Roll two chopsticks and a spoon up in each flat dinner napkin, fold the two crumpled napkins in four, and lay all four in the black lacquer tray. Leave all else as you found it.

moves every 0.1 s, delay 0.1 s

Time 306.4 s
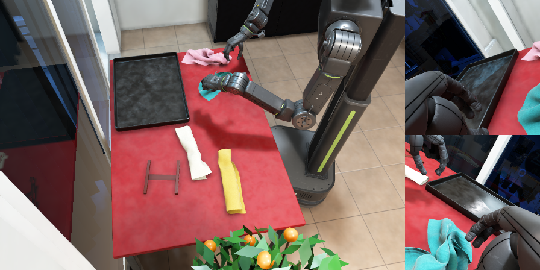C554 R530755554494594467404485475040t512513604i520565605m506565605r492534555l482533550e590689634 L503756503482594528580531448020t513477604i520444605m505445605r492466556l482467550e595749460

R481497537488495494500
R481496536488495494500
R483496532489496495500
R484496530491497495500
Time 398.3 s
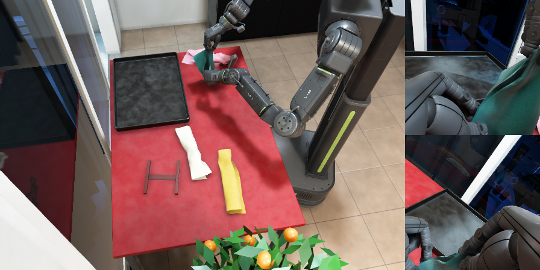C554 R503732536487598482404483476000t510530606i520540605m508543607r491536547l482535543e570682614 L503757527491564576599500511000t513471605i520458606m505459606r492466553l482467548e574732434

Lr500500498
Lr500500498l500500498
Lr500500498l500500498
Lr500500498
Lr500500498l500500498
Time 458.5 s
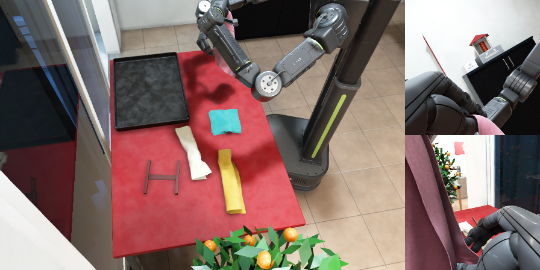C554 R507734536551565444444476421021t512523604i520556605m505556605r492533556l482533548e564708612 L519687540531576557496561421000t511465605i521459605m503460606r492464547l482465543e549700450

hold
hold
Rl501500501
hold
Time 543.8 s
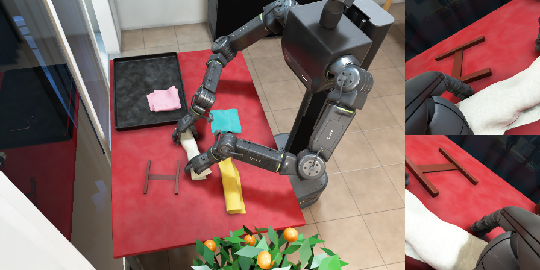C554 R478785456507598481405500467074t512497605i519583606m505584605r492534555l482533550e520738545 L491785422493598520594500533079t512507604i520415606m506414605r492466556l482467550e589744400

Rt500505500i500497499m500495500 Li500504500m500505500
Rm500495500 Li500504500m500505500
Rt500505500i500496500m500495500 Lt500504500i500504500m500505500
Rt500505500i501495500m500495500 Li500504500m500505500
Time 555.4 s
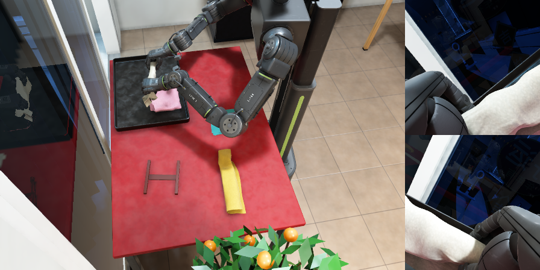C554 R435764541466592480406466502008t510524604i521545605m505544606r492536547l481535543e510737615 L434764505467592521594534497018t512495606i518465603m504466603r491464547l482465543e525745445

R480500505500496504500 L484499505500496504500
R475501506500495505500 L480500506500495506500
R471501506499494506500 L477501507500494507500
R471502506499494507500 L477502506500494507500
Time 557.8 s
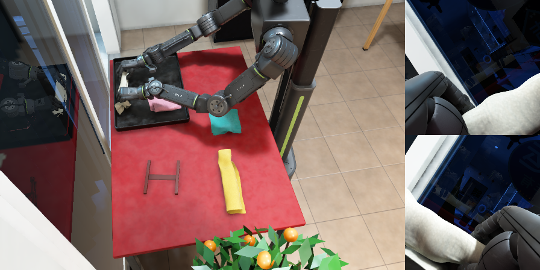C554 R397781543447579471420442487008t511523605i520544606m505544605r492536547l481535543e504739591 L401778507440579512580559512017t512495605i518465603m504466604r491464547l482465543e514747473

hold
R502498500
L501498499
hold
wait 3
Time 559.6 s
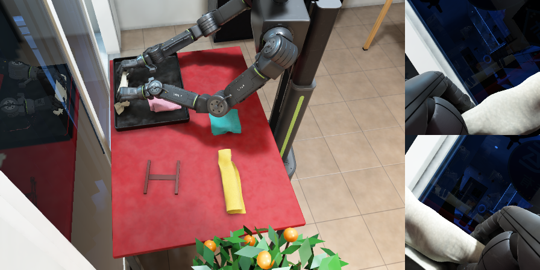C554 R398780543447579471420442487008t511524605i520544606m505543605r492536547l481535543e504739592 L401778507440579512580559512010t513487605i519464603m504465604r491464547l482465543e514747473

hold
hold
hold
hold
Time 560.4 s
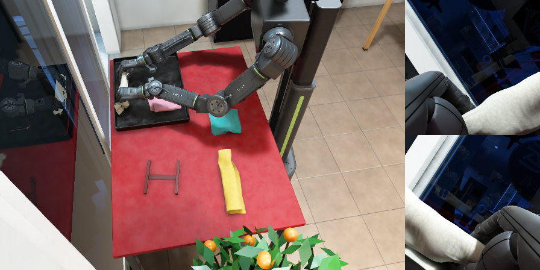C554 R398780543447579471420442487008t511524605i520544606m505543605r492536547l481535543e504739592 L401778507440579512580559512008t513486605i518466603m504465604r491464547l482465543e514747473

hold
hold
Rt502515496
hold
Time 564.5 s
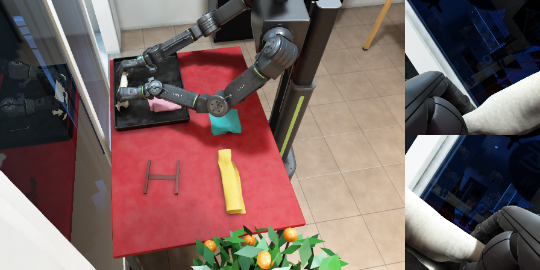C554 R398780543447579471420442487007t512524605i520544606m505543605r492536547l481535543e504739592 L401778507440579512580559512005t513483604i518466602m504465604r491464547l482465543e514747473

Rt501494500i500514501m500517501r500499503l501497504 Lt500508500i505471505m502469503r500501505l501502504
Rt500488500i500518500m500522500r500499504l501498506 Lt500512500i503462503m501467502r500502507l501502506
Rt500486500i500516499m500518500r500499503 Li500475500m499477500r500501506
Rt500492500i500511499 Li498485498m499486499r500501504l500501503
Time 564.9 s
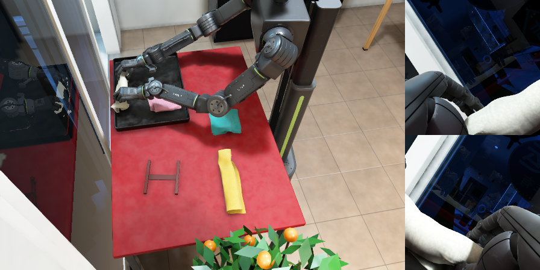C554 R397780542447579471420442487031t513517605i520559606m505561606r492535551l482533548e504739592 L401778507440579512580559512043t513491604i522436607m506436606r491466553l482467547e514747473

Rm500503500r500500502 Lr500500502
Ri500502500r500500502l500500501 Lm500496499l500500501
hold
Rr500500502
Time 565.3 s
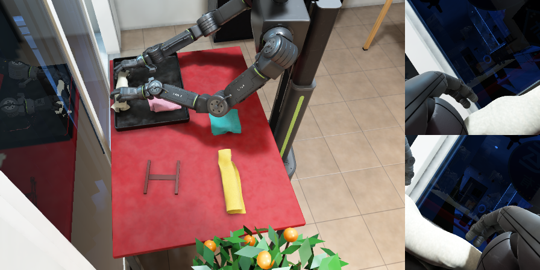C554 R397780542447579471420442487043t513511605i520567605m505567606r492535553l482533550e504739592 L401778507440579512580559512056t513495604i520427606m505426605r491466555l482467550e514747473

hold
hold
R501498501r500499501
hold
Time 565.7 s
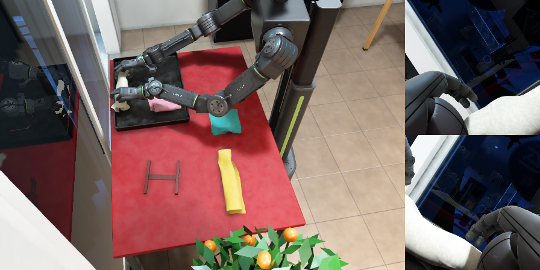C554 R397780542447579471420442487043t513511605i520566605m505567606r492535555l482533550e504739592 L401778507440579512580559512056t513495604i520427606m505426605r491466555l482467550e514747473

R501497501
L501498500
hold
R502498500
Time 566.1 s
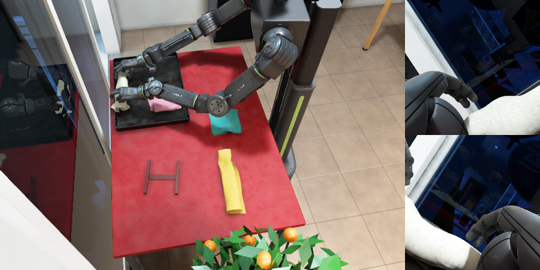C554 R397780543447579471420442487043t513511605i520566605m505567606r492534556l482533550e503739592 L401778507440579512580559512056t513495604i520427606m505426605r491466555l482467550e514747473

hold
hold
hold
R501498500
hold
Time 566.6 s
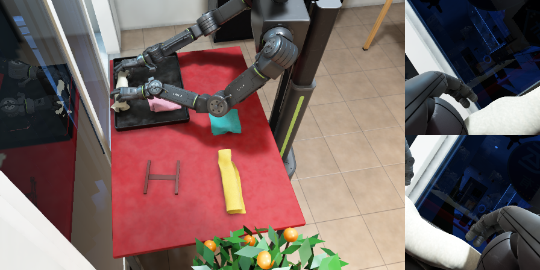C554 R398780543447579471420442487043t513511605i520566605m505567606r492534556l482533550e504739593 L401778507440579512580559512056t513495604i520427606m505426605r491466555l482467550e514747473

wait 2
R505496501500500501500 L506497501
R510494501 L511495502
R515490502 L516492502
R517487503500500499500 L518490503
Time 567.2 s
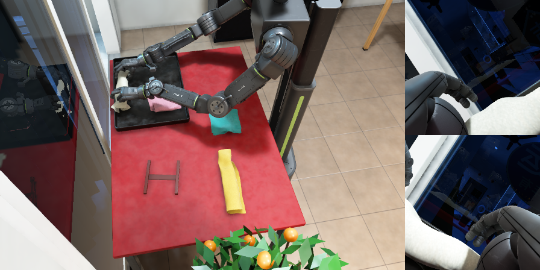C554 R399778543446579471420441487043t513511605i520566605m505567606r492534556l482533550e505740596 L403777508440579512580559512056t513495604i520427606m505426605r491466555l482467550e516749471

R517485503500500498500 L518487502500500499500
R516484503500500497500e497489527 L517485501500500497500
R516483502500500496500e495486525 L516483499501500495500
R515482502501500495500e494484523 L516483498501500495500
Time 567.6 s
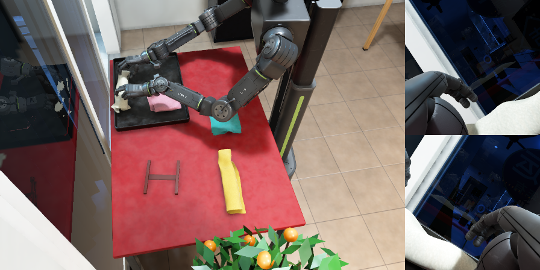C554 R405773544448580471419443488043t513511605i520566605m505567606r492534556l482533550e505737605 L409773508442580512581557513056t513495604i520427606m505426605r491466555l482467550e519750467

R515482501501499494500 L515483499501500494500
R514483500501499494500 L514484498501500494500
R512485500501499494500 L512485498501500495500
R509487500501500495500 L510487497501500496500
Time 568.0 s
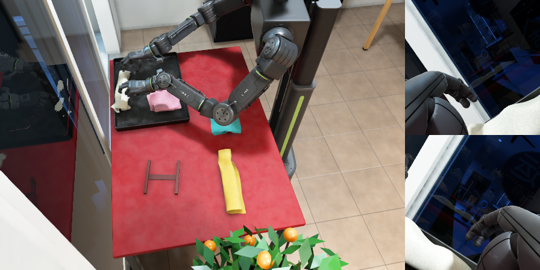C554 R409768544453584472415448487043t513511605i520566605m505567606r492534556l482533550e504733612 L414768507447584513585551513056t513495604i520427606m505426605r491466555l482467550e520749462

R507489499501500496500 L508490498500500496500
R506492499500500497500 L506492498500500497500
R504495499
R503497500500500499500
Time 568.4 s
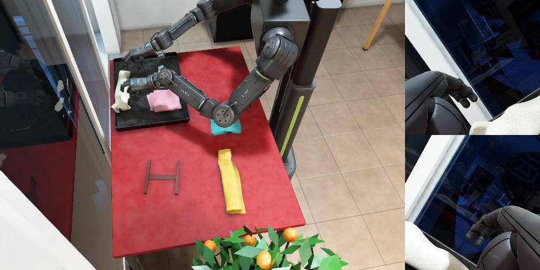C554 R412765544457586472413452486043t513511605i520566605m505567606r492534556l482533550e503730614 L416764507451586513587548514056t513495604i520427606m505426605r491466555l482467550e519749460

hold
R501499500 L501499500
hold
Li500499500
Lt513493501i500492499m500497501r500500501
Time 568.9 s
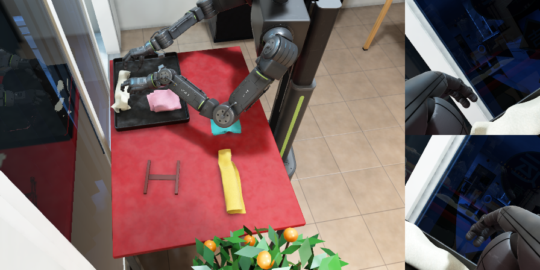C554 R412764544458586472413453486043t513511605i520566605m505567606r492534556l482533550e503730614 L416764507451586513587547514056t513495604i520427606m505426605r491466555l482467550e519749460

Lt537473495i501481496m500486501r500500514l501502504
Lt546453481i502466486m499468496r498478541l498494524
Lt531439467i502464480m499454484r493435539l489465537
Lt501442462i501477485m498462480r494418513l482435519
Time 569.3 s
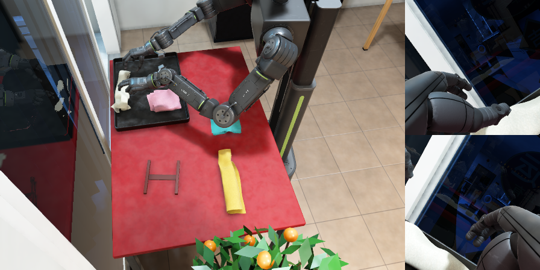C554 R412764544458586472413453486043t513511605i520566605m505567606r492534556l482533550e503730614 L416764507451586513587547514046t563451588i522393594m505393602r489444598l480461576e519749460

Li500490491r496436486l484440499
Lt488484490i500496496m499495496r500479489l495467489
Lt493498500i497506506m500507506r501496497l500489492
Lt496510508i492531520m500539518r501521511l502502501
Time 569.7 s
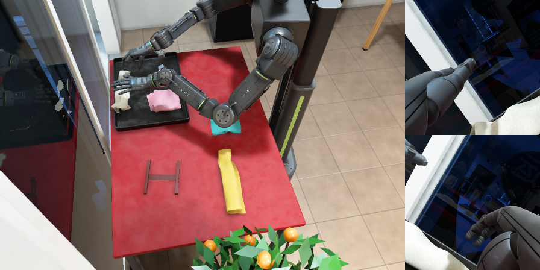C554 R412764544458586472413453486043t513511605i520566605m505567606r492534556l482533550e503730614 L416764507451586513587547514024t551416564i521383586m503375590r486386589l465402577e519749460

Lt490522510i493559522m500576502r503557508l506532511
Lt482533507i496566511m502577470r505576479l513561496
Lt473537498i499544501m502547460r505556458l513557473
Lt480526494i500520497m502514471r503523464l504532465
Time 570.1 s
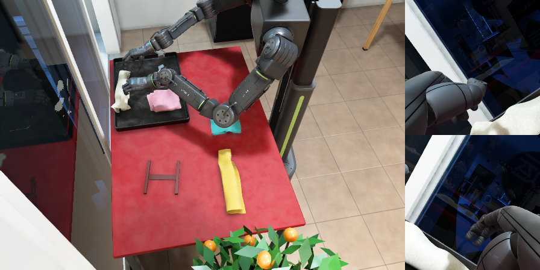C554 R412764544458586472413453486043t513511605i520566605m505567606r492534556l482533550e503730614 L416764507451586513587547514000t531447574i514451607m505461573r491463574l477460574e519749460

Lt488515496i500506499r501504484l504507478
Lt495504497i500503499m500501496r500501494l503500492
Lt497503498i501504499r500500496l501500497
L499499496
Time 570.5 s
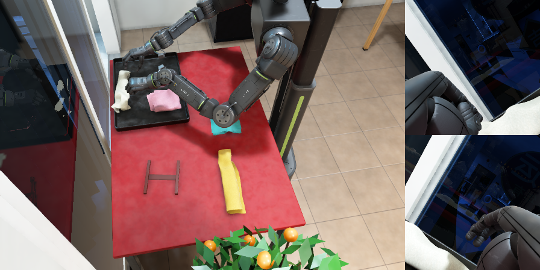C554 R412764544458586472413453486043t513511605i520566605m505567606r492534556l482533550e503730614 L416764507451586513587547514000t519461568i514458605m505464563r492467557l481467551e519749460

L496500491
L493501485500500501500
L491503481500500502500
L490505479
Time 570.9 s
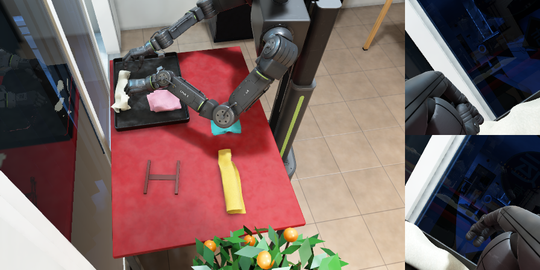C554 R412764544458586472413453486043t513511605i520566605m505567606r492534556l482533550e503730614 L414765503450586513587548514000t517463567i515460605m505464562r492466556l481467550e519748458

L488506479500500502500
L487508481
L486509483
L485512486500500501500e491493500
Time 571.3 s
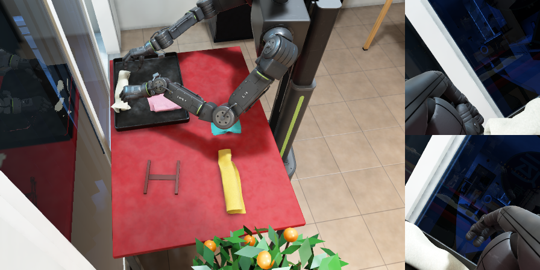C554 R412764544458586472413453486043t513511605i520566605m505567606r492534556l482533550e503730614 L409768496449585513586549514000t517463567i515460605m505464562r492466556l481467550e518747457

L485513488
L486514491
L488514493
L490513495
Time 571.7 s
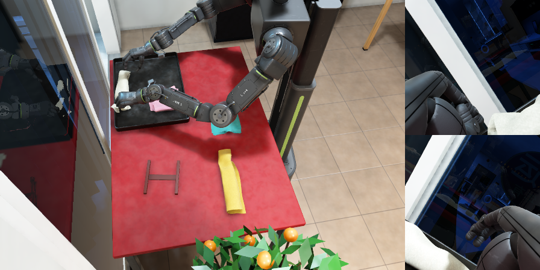C554 R412764544458586472413453486043t513511605i520566605m505567606r492534556l482533550e503730614 L404773492449585513586550514000t517463567i515460605m505464562r492466556l481467550e515745458

L492511497
L494508498
L496506499
hold
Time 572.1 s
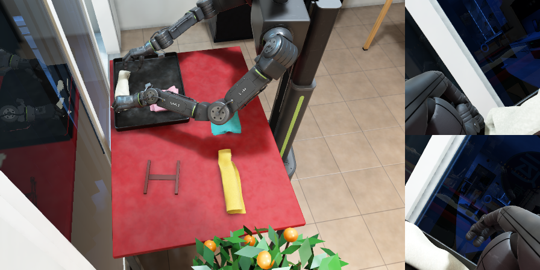C554 R412764544458586472413453486043t513511605i520566605m505567606r492534556l482533550e503730614 L401776492449585513586550514000t517463567i515460605m505464562r492466556l481467550e513744460

hold
hold
L500503500
L500506501
L500508501
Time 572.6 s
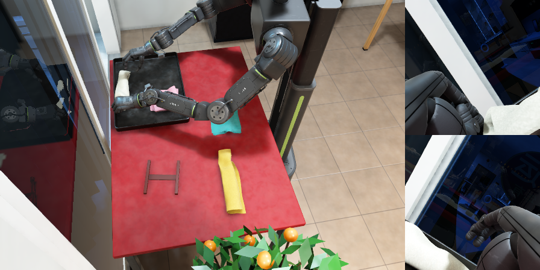C554 R412764544458586472413453486043t513511605i520566605m505567606r492534556l482533550e503730614 L401777492449585513586550514000t517463567i515460605m505464562r492466556l481467550e513744461

L501508501
L503509501
L504509501
L506508501
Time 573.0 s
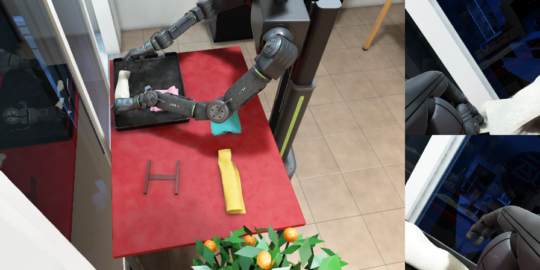C554 R412764544458586472413453486043t513511605i520566605m505567606r492534556l482533550e503730614 L401781492449585513586550514000t517463567i515460605m505464562r492466556l481467550e514745463

L506507501
L507506500
L506505500
hold
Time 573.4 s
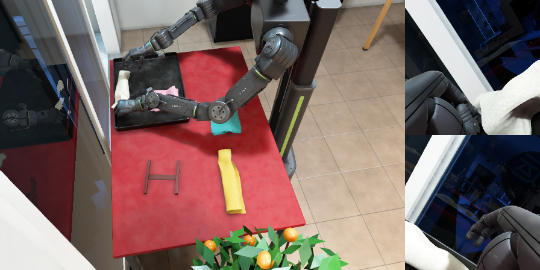C554 R412764544458586472413453486043t513511605i520566605m505567606r492534556l482533550e503730614 L403783492449585513586550514000t517463567i515460605m505464562r492466556l481467550e515747463

hold
hold
L502495500499500502500
L503490499499500505500
L503486499499500507500
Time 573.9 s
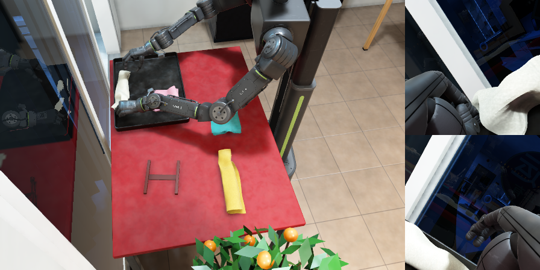C554 R412764544458586472413453486043t513511605i520566605m505567606r492534556l482533550e503730614 L403783492448584513585551513000t517463567i515460605m505464562r492466556l481467550e516748463

L502484499499500508500
L499483500498500508500
L496485501498500507500
L491489501499500507500
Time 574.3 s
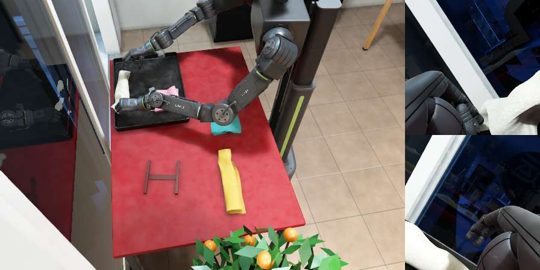C554 R412764544458586472413453486043t513511605i520566605m505567606r492534556l482533550e503730614 L403778492440579511580558512000t517463567i515460605m505464562r492466556l481467550e518749464

L489494501499500506500
L489498501499500505500
L492500501
L495501500
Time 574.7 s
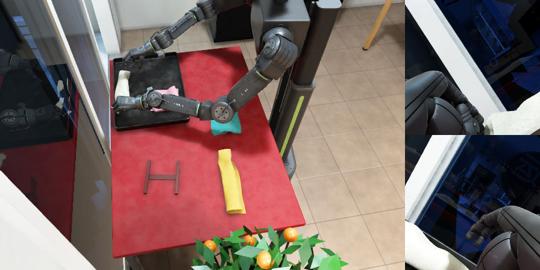C554 R412764544458586472413453486043t513511605i520566605m505567606r492534556l482533550e503730614 L399776492435576511576564512000t517463567i515460605m505464562r492466556l481467550e516749469

L499500500
hold
hold
hold
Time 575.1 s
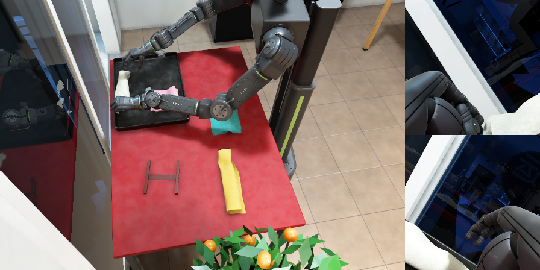C554 R412764544458586472413453486043t513511605i520566605m505567606r492534556l482533550e503730614 L398777492435575510576564512000t517463567i515460605m505464562r492466556l481467550e516749470

L501501500
L501502501
L501504501
L501504501
L501505501
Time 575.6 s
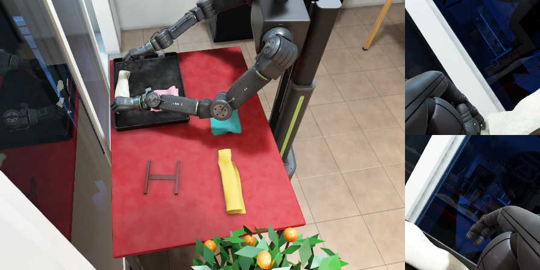C554 R412764544458586472413453486043t513511605i520566605m505567606r492534556l482533550e503730614 L398778492435575510576564512000t517463567i515460605m505464562r492466556l481467550e516749471

L502504501
L503504501
L505503501
L505503500
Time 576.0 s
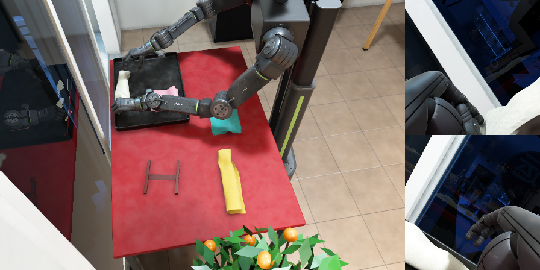C554 R412764544458586472413453486043t513511605i520566605m505567606r492534556l482533550e503730614 L398780493435575511576564512000t517463567i515459605m505464562r492466556l481467550e517750473

L504504499
L503505499
L502506499
L502507499i500501499
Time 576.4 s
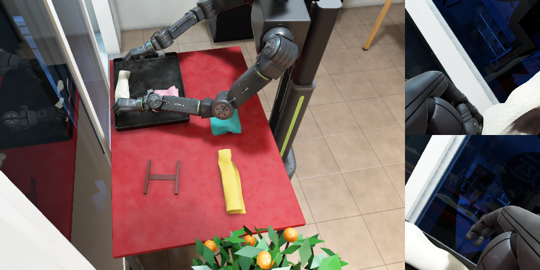C554 R412764544458586472413453486043t513511605i520566605m505567606r492534556l482533550e503730614 L400780493435575511576564512000t517463567i515458605m505464562r492466556l481467550e517750473

L501509499i500502499
L501510498i500504499e499500505
L501511498e499500505
L502512497i500503499e500501504
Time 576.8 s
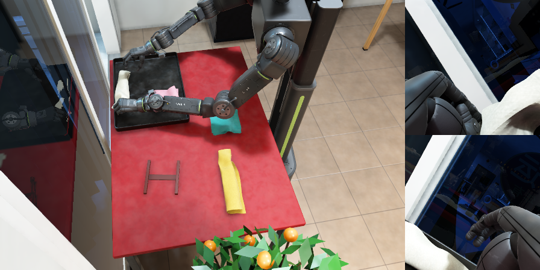C554 R413764544458586472413453486043t513511605i520566605m505567606r492534556l482533550e503730614 L400781493434574511575565511000t517463567i514454606m505464562r492466556l481467550e518751474

L502511497i500506498e502502503
L504511497i501508498e503502501
L504510497i501511497e503502499
L504510496i502513496e503502498
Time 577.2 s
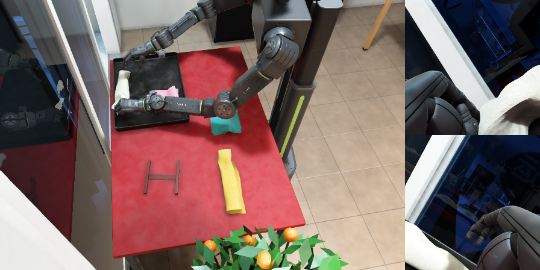C554 R412764544458586472413453487043t513511605i520566605m505567606r492534556l482533550e503730614 L402782494434574511575565511000t517463567i513449607m505464562r492466556l481467550e519752474

L505509496i502515496e503502497
Li502517495e502502498
Li503520494
L502507496i503521494
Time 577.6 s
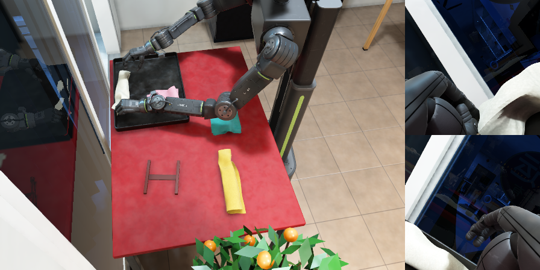C554 R412764544458586472413453487043t513511605i520566605m505567606r492534556l482533550e503730614 L402782494434574511575566511000t517463567i512446608m505464562r492466556l481467550e520752473

Li504524493
Li504525492
Li504526492
L500503498i503526491
L498499499i502526490
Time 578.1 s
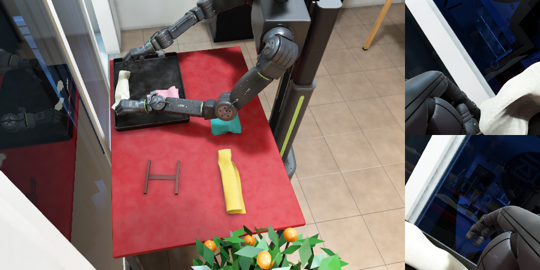C554 R412764544458586472413453486043t513511605i520566605m505567606r492534556l482533550e503730614 L403783492434575510575565511000t517463567i516459605m505464562r492466556l481467550e520753473

L495488499i500502499
L497485499i499494503
L498484500i499494503
L499485501
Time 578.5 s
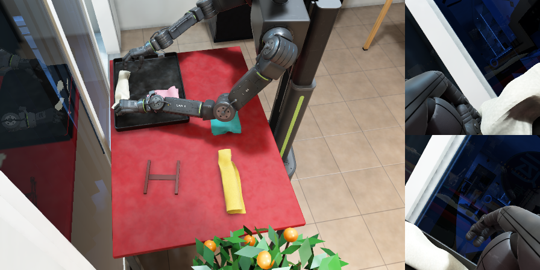C554 R412764544458586472413453486043t513511605i520566605m505567606r492534556l482533550e503730614 L401780492435575510576564512000t517463568i516465603m505464562r492466556l481467550e519751470

L499487504501500499500i499497501
L498488506501500498500
L498491509
L498494511500500498500
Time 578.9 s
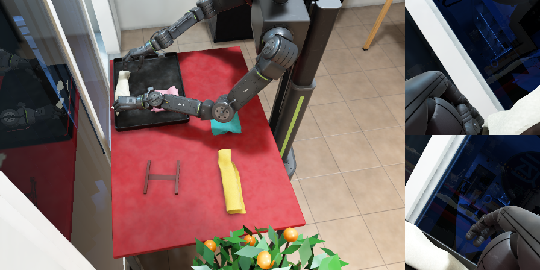C554 R412764544458586472413453486043t513511605i520566605m505567606r492534556l482533550e503730614 L400776494436576511577563512000t517463567i515462604m505464562r492466556l481467550e517749468

L499497512
L499498510500500499500
hold
hold
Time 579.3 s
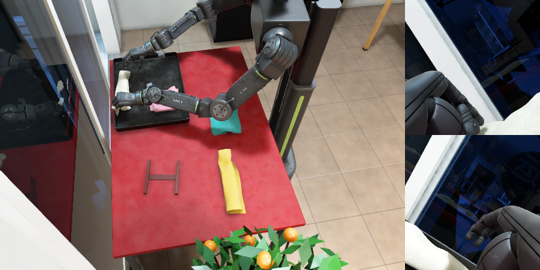C554 R412764544458586472413453486043t513511605i520566605m505567606r492534556l482533550e503730614 L399775497437577511578562512000t517463567i515462604m505464562r492466556l481467550e516749470

hold
hold
L501501501500500498500
L501504502501500496500
L501506502501500495500
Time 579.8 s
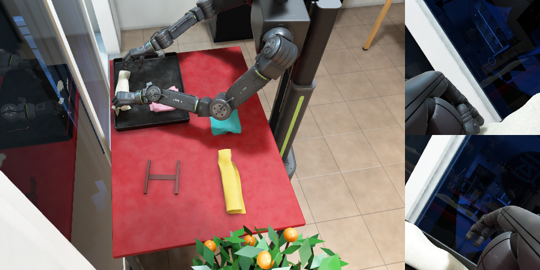C554 R412764544458586472413453486043t513511605i520566605m505567606r492534556l482533550e503730614 L399776498439578511579560512000t517463567i515462604m505464562r492466556l481467550e515748470

L502507502501500495500
L503507501501500495500
L504507501501500494500
L504507500501500494500
